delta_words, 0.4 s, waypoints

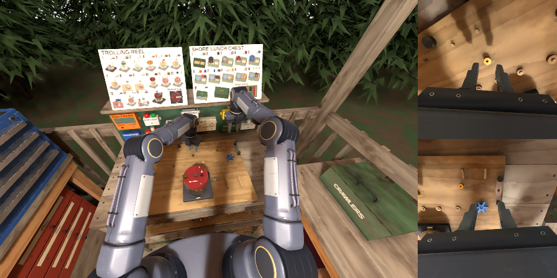R 145 538 625, 0 100 0, 98 0 22, 38. L -101 651 567, 0 100 0, 91 0 -41, 31. Base. Camera 723, 0 70 71, 100 0 0

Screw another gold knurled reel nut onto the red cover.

R right 0 L left 1 down 45 near 1 tipaway 0 B500500500
